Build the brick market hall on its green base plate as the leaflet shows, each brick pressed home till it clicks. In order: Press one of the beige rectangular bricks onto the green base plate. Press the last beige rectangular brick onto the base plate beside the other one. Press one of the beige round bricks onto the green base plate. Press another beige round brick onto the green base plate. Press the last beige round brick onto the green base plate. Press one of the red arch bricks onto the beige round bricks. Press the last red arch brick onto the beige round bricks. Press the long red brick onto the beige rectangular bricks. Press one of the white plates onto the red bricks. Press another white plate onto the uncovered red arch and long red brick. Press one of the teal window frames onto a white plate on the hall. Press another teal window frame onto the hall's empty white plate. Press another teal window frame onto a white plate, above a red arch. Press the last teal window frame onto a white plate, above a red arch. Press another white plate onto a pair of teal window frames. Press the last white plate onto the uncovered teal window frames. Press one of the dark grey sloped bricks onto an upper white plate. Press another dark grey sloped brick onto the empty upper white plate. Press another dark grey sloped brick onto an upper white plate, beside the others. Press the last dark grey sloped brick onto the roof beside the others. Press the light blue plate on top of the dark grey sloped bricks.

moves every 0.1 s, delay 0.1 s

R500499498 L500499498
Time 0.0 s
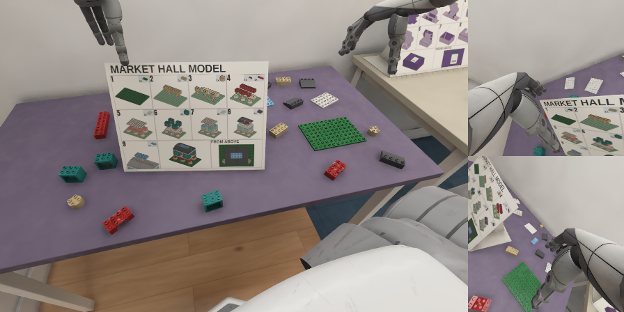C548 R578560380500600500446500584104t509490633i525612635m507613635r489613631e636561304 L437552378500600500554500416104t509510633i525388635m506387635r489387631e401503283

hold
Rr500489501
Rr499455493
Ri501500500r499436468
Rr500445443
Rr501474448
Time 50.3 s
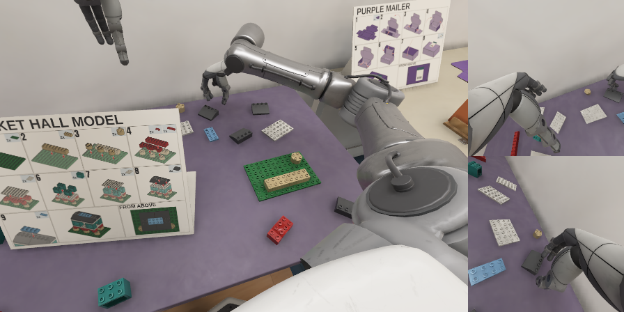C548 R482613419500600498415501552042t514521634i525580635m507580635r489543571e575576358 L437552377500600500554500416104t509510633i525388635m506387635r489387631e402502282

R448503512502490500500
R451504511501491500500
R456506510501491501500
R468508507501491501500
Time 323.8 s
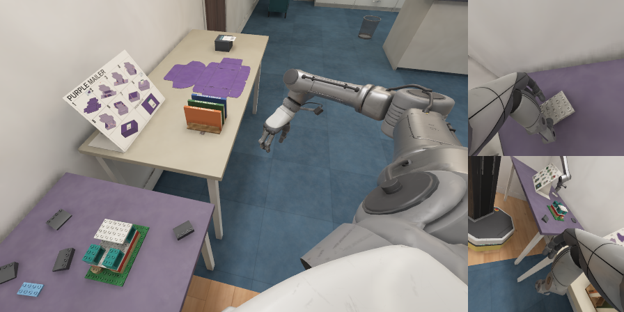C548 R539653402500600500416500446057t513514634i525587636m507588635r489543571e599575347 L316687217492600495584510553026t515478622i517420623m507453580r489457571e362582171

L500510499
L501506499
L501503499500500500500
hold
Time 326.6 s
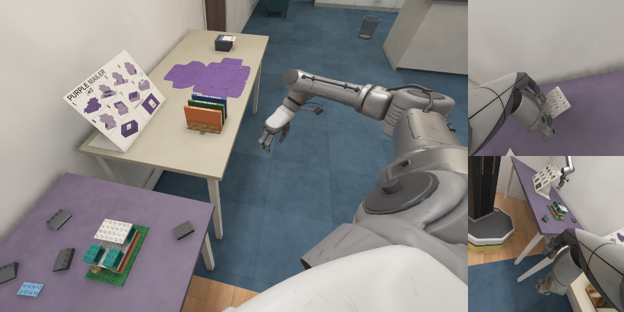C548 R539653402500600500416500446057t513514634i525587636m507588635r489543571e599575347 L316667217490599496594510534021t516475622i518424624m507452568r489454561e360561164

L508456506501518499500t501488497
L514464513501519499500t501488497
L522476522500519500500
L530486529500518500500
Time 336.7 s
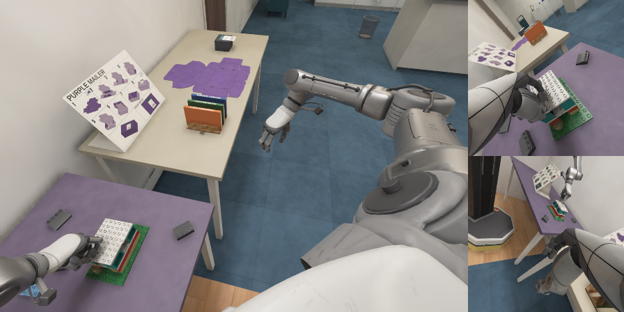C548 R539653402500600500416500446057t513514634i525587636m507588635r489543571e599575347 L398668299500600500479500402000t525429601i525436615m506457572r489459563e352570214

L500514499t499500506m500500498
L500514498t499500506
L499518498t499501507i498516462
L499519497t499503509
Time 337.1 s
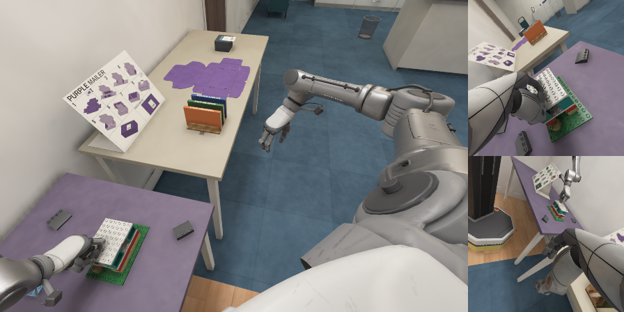C548 R539653402499600500416500446057t513514634i525587636m507588635r489543571e598576347 L398671301501600501479502402000t525431599i524438612m506457570r489459563e352573215

L499519496t499501509i499514464
Lt498505512
Lt498504511
Lt498505511i499513466
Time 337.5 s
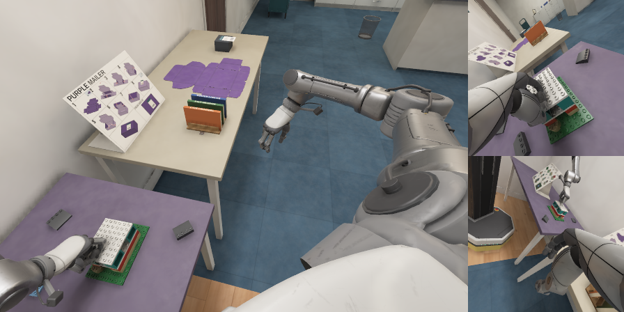C548 R539653402500600500416499446057t513514634i525587636m507588635r489543571e597576348 L397672302502600503479503402000t525432596i524438610m506457569r489459563e352574215

Lt499501510i499512467
hold
L499515494t499501508i499511467
Li499510464
Li499509461
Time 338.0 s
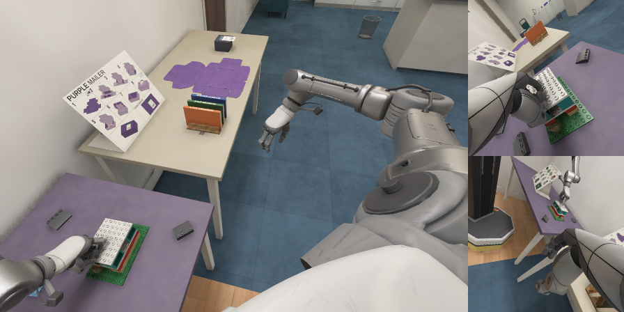C548 R539653402500600500416500446057t513514634i525587636m507588635r489543571e597576347 L398673302502600503479503402000t525433593i524439608m506457569r489459563e353574215

Li499508459
L499512493t499502511i499508457
L499510493t499501512
L500505494t498502513
L500499494497501502500t499501510
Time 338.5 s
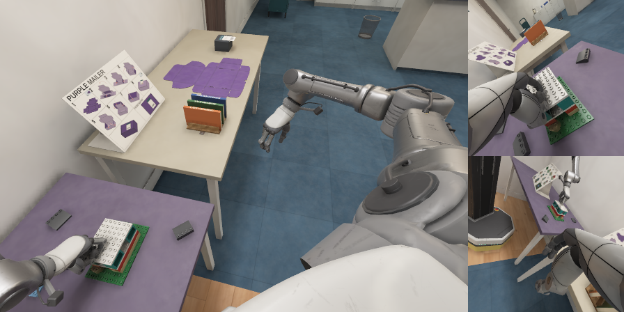C548 R539653402500600500416499446057t513514634i525587636m507588635r489543571e598576347 L398673301502600502480503402000t525434592i524439607m506457569r489459563e353574215

L500490494t498504513
L500481496t499501512i499509460
L500473498t499501510i499510465
L501472499t499502510i499509469
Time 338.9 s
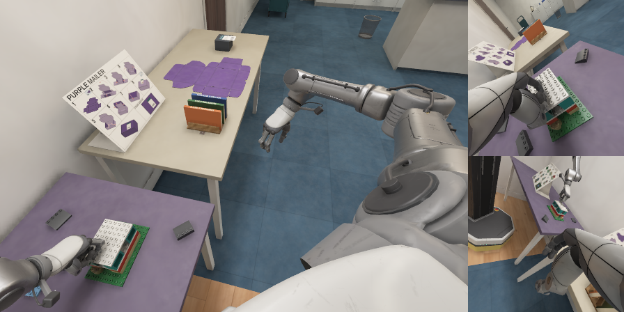C548 R539653402500600500416500446057t513514634i525587636m507588635r489543571e599575347 L398669299500600500479500402000t525434593i524440608m506457569r489459563e353571214

L501479499t499501511i499509470
L500487500t499501509
L500494499t499500511
Lt499501509
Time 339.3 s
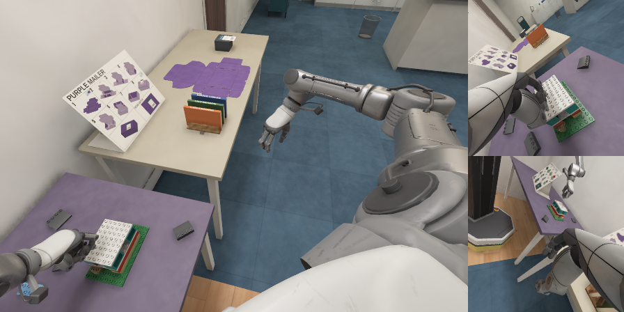C548 R539653402500600500416500446057t513514634i525587636m507588635r489543571e598575347 L398660300500600500479500402000t525434593i524440608m506457569r489459563e351565213

Lt499500511
Lt499502512
Lt500499504i499510468
Lt497506515i499513479m500499500
Lt493523529i499509508m501499503r500499501
Lt488553538i498483531m501499506r500499504
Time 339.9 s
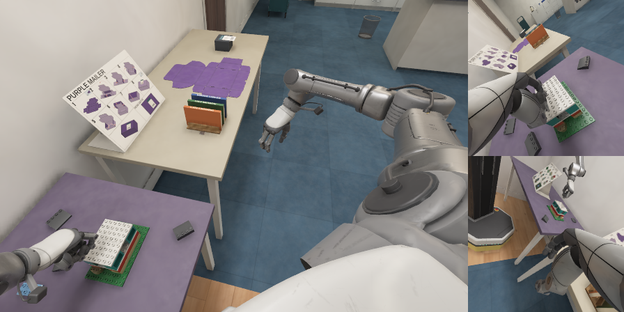C548 R539653402500600500416500446057t513514634i525587636m507588635r489543571e599575347 L398659299500600500479500402000t525435594i524440608m506457569r489459563e351564213

Lt485575532i497450524m501497509r500499505
Lt487570519i498448510m501498507r500499505
Lt494539500i495465497m500498505r500498505
Li496487496m500499503
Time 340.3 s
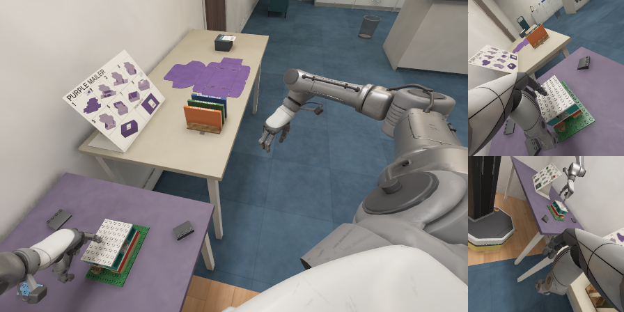C548 R539653402500600500416500446057t513514634i525587636m507588635r489543571e599575347 L398659300500600500479500402066t510506630i522393636m507454578r489458569e351564213

Lt499504500i496496498
Lt500500501
L500499499t500498502
L500497499i499497499
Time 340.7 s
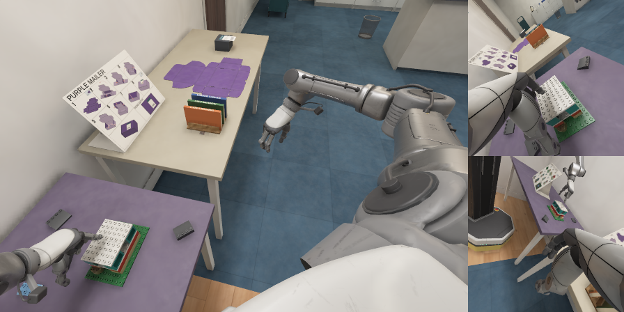C548 R539653402500600500416500446057t513514634i525587636m507588635r489543571e599575347 L398659299500600500479500402075t509513630i517390635m507453580r489457571e351564213

L498494500501499500500
L491489501501497500500t500499501
L482486503500494500500t501492502i500503501
L471483505500491500500t502488502i500507502
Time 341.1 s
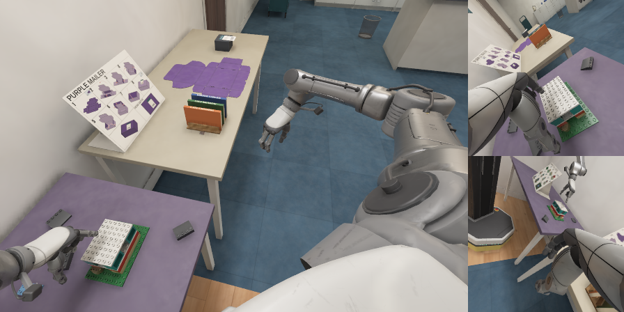C548 R539653402500600500416500446057t513514634i525587636m507588635r489543571e599575347 L395656300500600500482500402075t509512632i517387634m507453581r489457572e351563212

L462482507500488500500t502486501i500510502
L455482509500485500500t501493500i499511500
L452484510500485500500t501496500i500509499
L455489509500486500500t501494501i500501500m500500499
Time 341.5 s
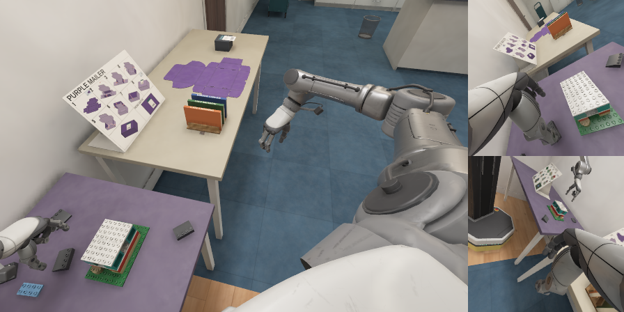C548 R539653402500600500416500446057t513514634i525587636m507588635r489543571e599575347 L378649304500600500501500400055t511498634i516400636m507453581r489457572e350556209

L460496508500487500500t501481500i501512501m500500497r500500497
L471511505500490501500t500498500i500502500m500499500r500500499
L481526503501494501500t500492500i501512500m500500499r500500498
L491540501t498509500i499495499m500500502r500500502
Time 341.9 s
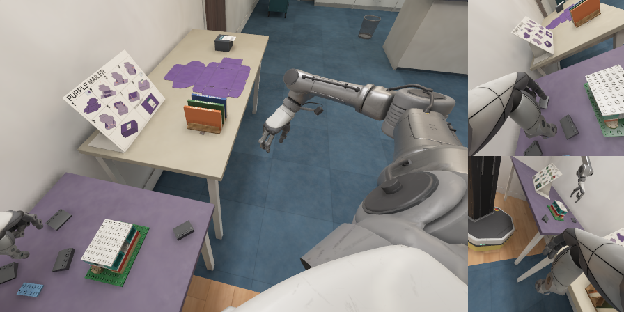C548 R539653402500600500416500446057t513514634i525587636m507588635r489543571e599575347 L363650307500600499517499401041t512488634i517408636m507453579r489457570e350556209

L498548499m500500501
L501551499
L501547499
L502539498
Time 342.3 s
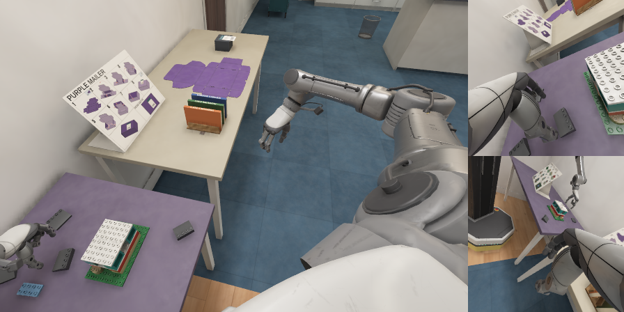C548 R539653402500600500416500446057t513514634i525587636m507588635r489543571e599575347 L362670308501600500518500402050t511494634i516404636m507453580r489457572e352568213

L502529498
L501517499
L501508499
hold
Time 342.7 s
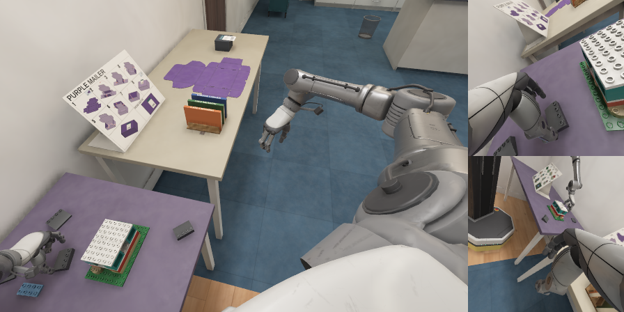C548 R539653401500600500416500446057t513514634i525587636m507588635r489543571e599575346 L362681308500600500518500402050t511495634i516404636m507453580r489457572e354576216

L501500499
hold
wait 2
L500502498500499500500
L500507498
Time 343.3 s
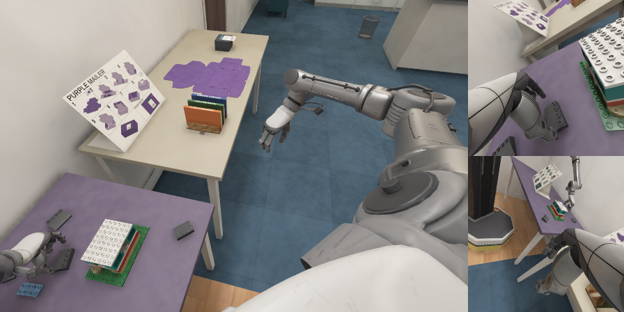C548 R539653402500600500416500446057t513514634i525587636m507588635r489543571e599575347 L362682308500600500518500402050t511495634i516404636m507453580r489457572e354577216

L500512499
L500515499
L501513499
L501509498
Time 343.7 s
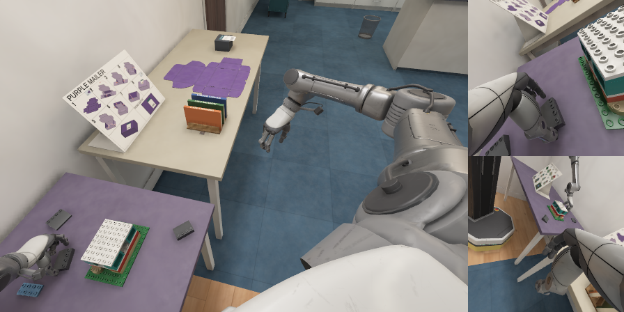C548 R539653402500600500416500446057t513514634i525587636m507588635r489543571e599575346 L362688308500600500519500402050t511495634i516404636m507453580r489457572e355580218

hold
L500500499500500500500
hold
hold
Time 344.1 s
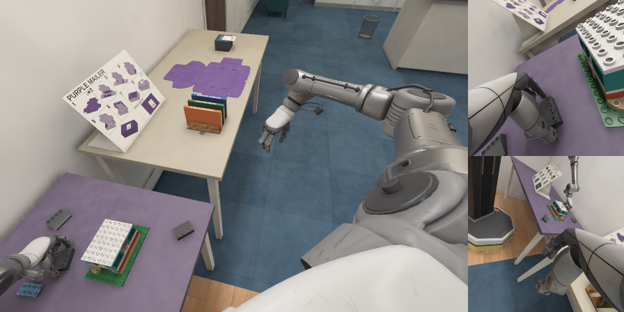C548 R539653402500600500416500446057t513514634i525587636m507588635r489543571e599575347 L361689308500600500519500402050t511495634i516404636m507453580r489457572e356582218

hold
Lt500499500i500503500
Lt500498500i500504500
hold
Lt500498500i500504500
Lt500498500i500504500
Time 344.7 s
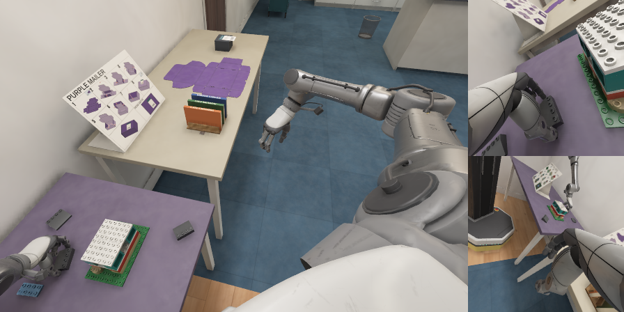C548 R539653402500600500416500446057t513514634i525587636m507588635r489543571e599575347 L361689308500600500519500402047t511493634i516407636m507453580r489457572e356581219

Lt500498500i500504500
Lt500498500i500504500
Li500505500
Lt500498500i500505500
Li500501500
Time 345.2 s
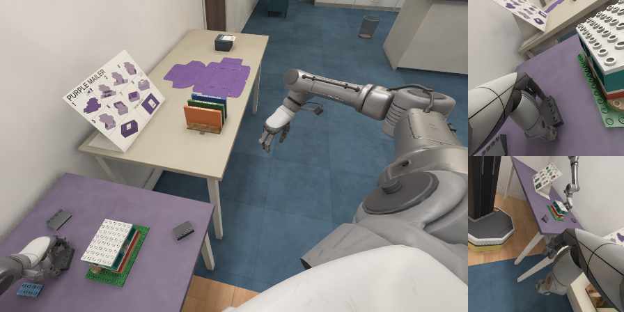C548 R539653402500600500416500446057t513514634i525587636m507588635r489543571e599575346 L361689308500600500519500402042t512491634i516413636m507453580r489457572e356581219

Lt500496500i501505500m500500499r500500499
Lt500489500i501511499m500500497r500500497
Lt501484499i502518498m500500496
Lt500484499r500500497
Lt501482498i502517497m500500497r500500497
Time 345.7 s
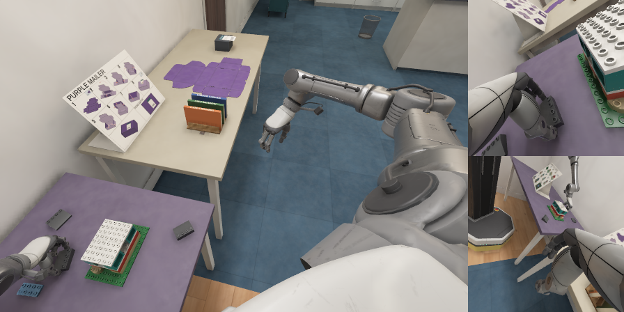C548 R539653402500600500416500446057t513514634i525587636m507588635r489543571e599575346 L361689308500600500519500402040t512490634i516416636m507453578r489456569e356581219

Lt501482498m500500497r500500497
L501498499t501482498i501517497m500500497r500500497
L501496499t501482498m500500497r500500497
L501491499t501482499m500500497r500499497
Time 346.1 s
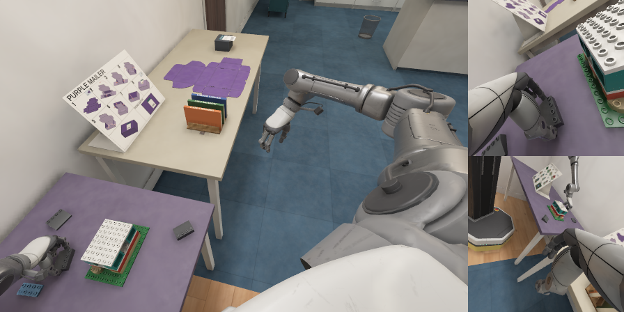C548 R539653402500600500416500446057t513514634i525587636m507588635r489543571e599575346 L361689308500600500519500402040t512490634i517416636m507453574r489456566e356581218

L501484498t501482499m500500497r500499497
L501476498t501482499m500500497
L501467499t501482498m500500497r500499498
L505462499500501500500t501482498m500499498
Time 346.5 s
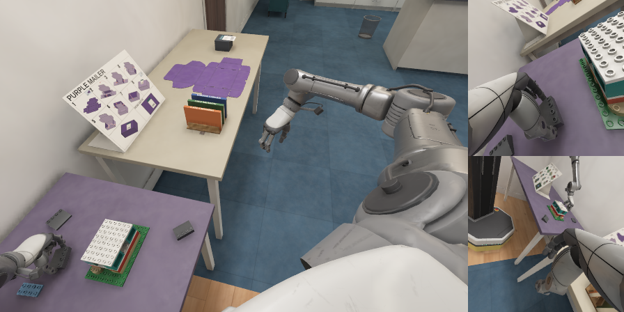C548 R539653401500600500416500446057t513514634i525587636m507588635r489543571e599575346 L362683308500600500519500402040t512490634i516416636m507453570r489455562e355578216

L513462499500503500500t501482498m500499498r500499499
L524467499499506500500t501482499r500498499
L534473500499509499500t501482499
L542479500500511499500t501482499
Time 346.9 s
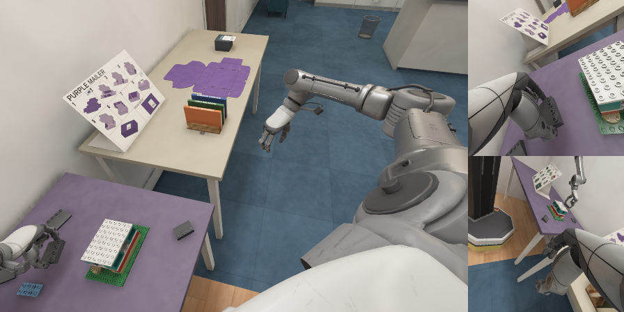C548 R539653402500600500416500446057t513514634i525587636m507588635r489543571e599575347 L367667308499600500515500401040t512490634i516416636m507452568r489454561e352568213

L547483500500513500500t501482499
L548487500500513500500t501482499
L544490499500511499500t501482499
L535494499500509499500t501482499
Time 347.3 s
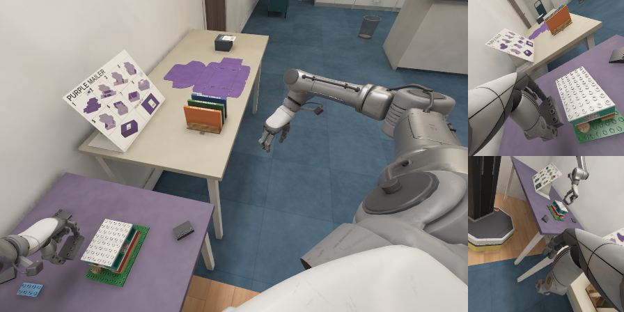C548 R539653402500600500416500446057t513514634i525587636m507588635r489543571e599575347 L386660308499600500497500400040t512490634i516416636m507452567r489453560e352566215

L525499500500507500500t501482498
L515503499499504500500t501482498
L506504499t501482499
L501503499t501482499
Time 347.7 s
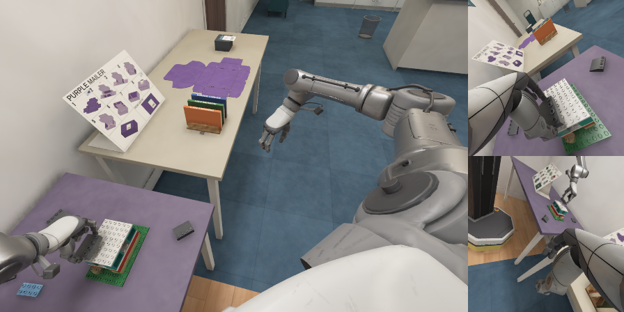C548 R539653402500600500416500446057t513514634i525587636m507588635r489543571e599575346 L397659308499600500487499401040t512490634i516416636m507452567r489453560e352568219

Lt501482499
Lt501482499
Lt501482499
Lt501482499
Lt501482499
Lt501482498
Lt501482498
Lt501482498
L500501499t501482499
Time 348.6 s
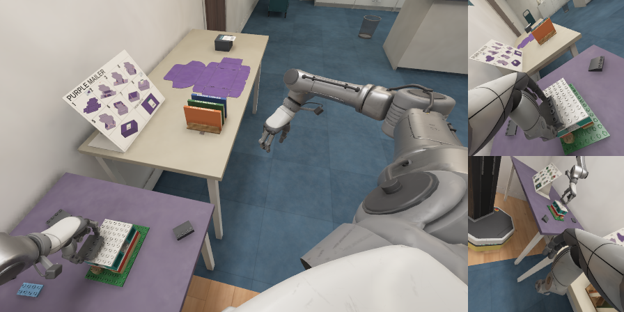C548 R539653402500600500416500446057t513514634i525587636m507588635r489543571e599575346 L397660308500600499487499401040t512490634i516416636m507452567r489453560e352568219

L500504498501500499500t501482499
L500507498t501482499
L500509498t502482499
L500508498t502482499
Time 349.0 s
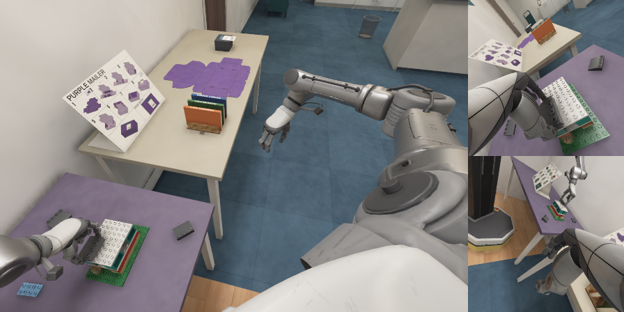C548 R539653402500600500416500446057t513514634i525587636m507588635r489543571e599575347 L397662308500600500487500401040t512490634i516416636m507452567r489453560e353570219

L500506498t502482499
Lt502482499
L500501499t502483499
Lt502482499
Lt502482499
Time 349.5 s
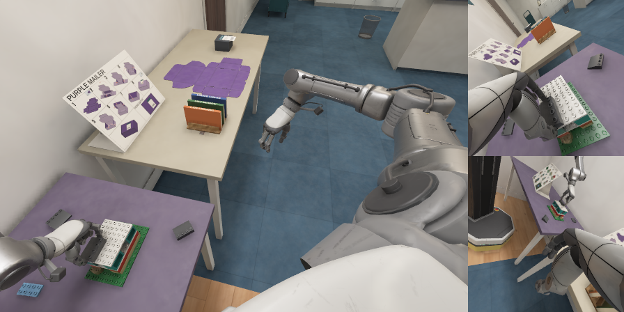C548 R539653402500600500416500446057t513514634i525587636m507588635r489543571e599575347 L397665308500600500487500401042t512491634i516416636m507452567r489453560e353571219

Lt502482498
Lt502482498
Lt502482499
Lt502482499
Lt502482499
Lt501491500i501508499
Lt500499500i500500501
Lt500501500i500499500
hold
Lt500501500i500500499
Lt500501500i500499500
Lt499504500i500495500m500500501
Lt499504500i500490500m500501506r500502505
Lt499503500i500492500m500502508
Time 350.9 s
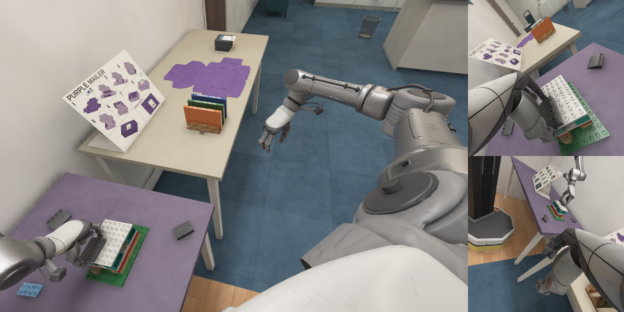C548 R539653402500600500416500446057t513514634i525587636m507588635r489543571e599575347 L397665308500600500487500401047t511495634i516412636m507452568r489453560e353571219

Lt500499500i500496500m500502508r500501506
L500498499m500500506r500501506
L500495499t500497500m500499505r500501505
L500491499i500503500r500502504
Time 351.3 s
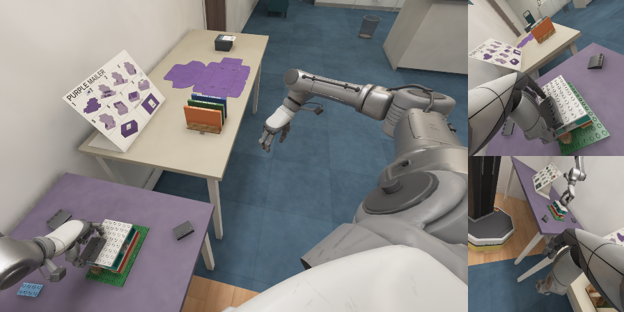C548 R539653402500600500416500446057t513514634i525587636m507588635r489543571e599575346 L397664308500600500487500401049t511495634i516406635m507454577r489455568e353571219

L499487499t501495500i500506500
L498488499t501492500i500509500
L498492499t501490500i500511500r500500501
L499495500t502489500i500511500
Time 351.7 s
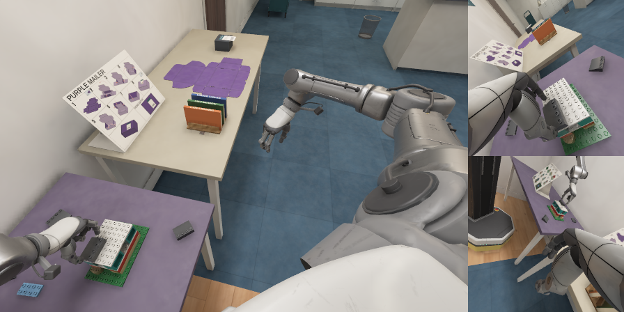C548 R539653402500600500416500446057t513514634i525587636m507588635r489543571e599575347 L396660308500600500487500401040t512489634i516413635m507453580r489457571e352568219

Lt501490500i500512500
Lt501492500i500511500
L500500498t501493500i500512500
Lt501492500i500506500
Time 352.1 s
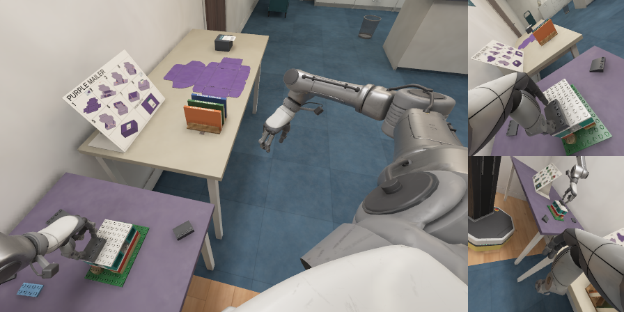C548 R539653402500600500416500446057t513514634i525587636m507588635r489543571e599575346 L396659309500600500487500401022t514478634i516427636m507453580r489457572e352567219

Lt501491500i500506500
Lt501490501
Lt500498499i501507498r500500499
Lt501487496i503517494m500500497r500500497
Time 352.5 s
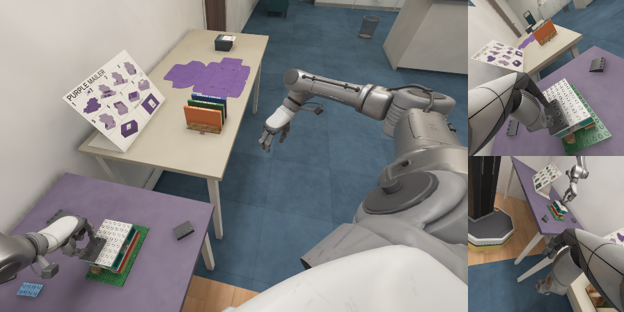C548 R539653402500600500416500446057t513514634i525587636m507588635r489543571e599575347 L396659309500600500487500401008t516468635i517434636m507453580r489457572e352567219

Lt500499500i500499500m500500501r499500500
Lt500498500i500499501m500500501r500500501
Lt500492498i501504499m500500499r500500499
Lt499502501i499496501m499500500r500500501
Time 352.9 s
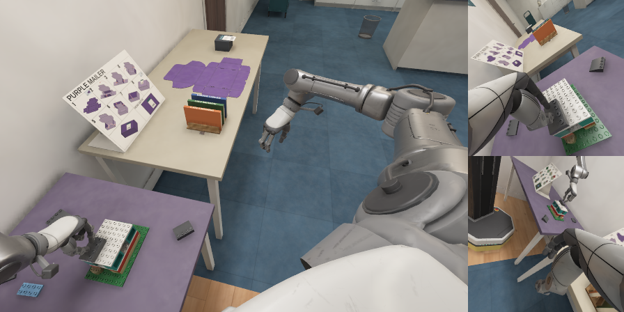C548 R539653402500600500416500446057t513514634i525587636m507588635r489543571e599575346 L396659309500600500487500401003t516464634i517438635m507453580r489457571e352567219

Lt500502501
Lm500500502
hold
L500501499
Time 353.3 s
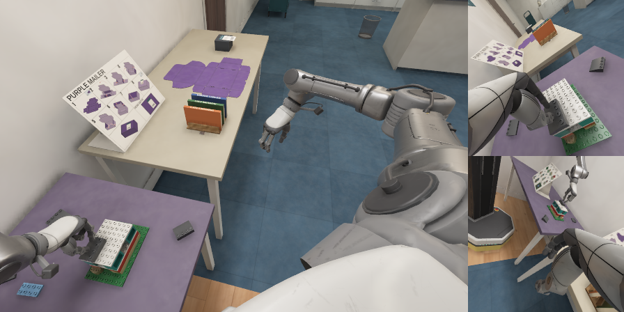C548 R539653402500600500416500446057t513514634i525587636m507588635r489543571e599575346 L396659309500600500487500401004t516464634i517436635m506453581r489457572e352567219

L500503499
L500506499
L500509498
L500511498
